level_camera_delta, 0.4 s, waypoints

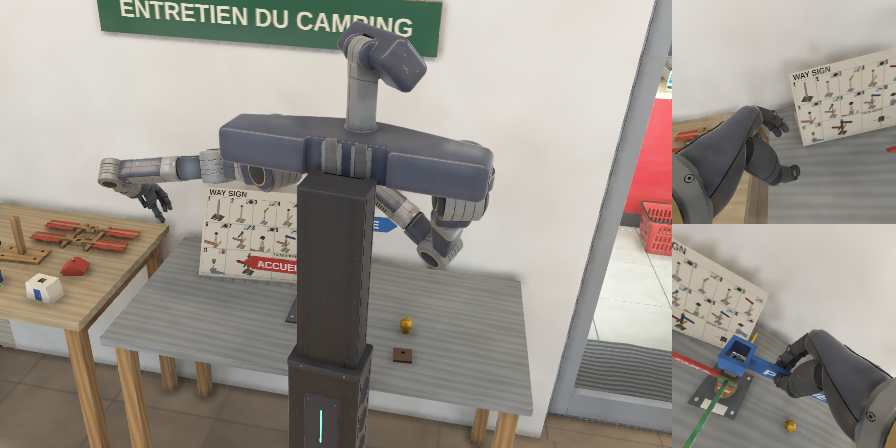R 46 851 1600, -13 99 3, 23 0 97, 3, tips 15 35 125, 23 53 125, 6 54 125, -10 43 56, -22 42 51. L -494 899 1686, 42 91 2, 4 0 -100, 56, tips 15 -12 125, 24 -82 125, 6 -83 125, -10 -40 66, -21 -40 59. Base. Camera 1938, 1 48 88, 100 -3 0

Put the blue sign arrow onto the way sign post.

R498520501500500500497t502516495i498491496m499493497r500500500l500500500 L500500500500500500501t500500500i500499500m500500500r500500500l500500500 B500500500
